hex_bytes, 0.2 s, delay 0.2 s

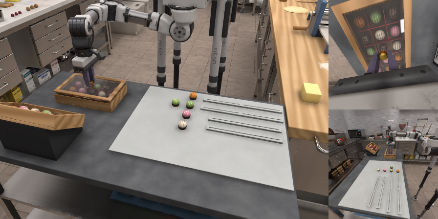R -301 524 913, 0 100 1, -28 1 -96, 23. Base. Camera 603, 0 59 81, 100 0 0

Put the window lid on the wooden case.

800804842800800800FF1800800800
